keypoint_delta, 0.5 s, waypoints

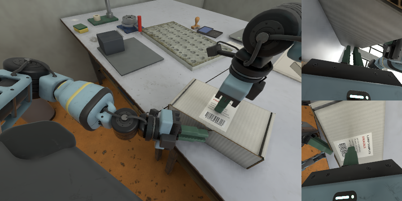R 194 296 241, -4 100 4, 64 -1 77, 0. L 138 340 178, 99 12 -9, 14 -98 17, 10. Base. Head 33 48. Camera 1143, 0 74 67, 100 0 0

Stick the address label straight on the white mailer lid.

R557508534497500497503500504 L500500500501496500499504499 B500500500
